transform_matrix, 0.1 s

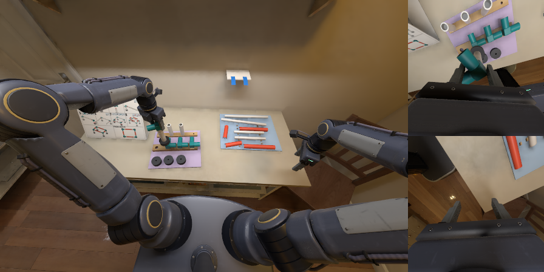R 361 -380 213, 0 0 -100, 93 -37 0, 73. L 458 288 256, 0 -1 -100, -32 -95 1, 50. Base. Camera 45 8 780, 58 7 -81, 11 -99 0
right matrix: 0.372 0.928 -0.002 0.361 0.928 -0.372 -0.002 -0.380 -0.003 -0.001 -1.000 0.213; gripper: 0.073
left matrix: 0.946 -0.324 -0.004 0.458 -0.324 -0.946 -0.012 0.288 0.000 0.013 -1.000 0.256; gripper: 0.050
base: 0.000 0.000 0.000

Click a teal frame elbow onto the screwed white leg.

right matrix: 0.372 0.928 -0.002 0.361 0.928 -0.372 -0.003 -0.380 -0.003 0.000 -1.000 0.213
left matrix: 0.963 -0.269 -0.005 0.461 -0.269 -0.963 -0.004 0.300 -0.004 0.005 -1.000 0.263; gripper: 0.040
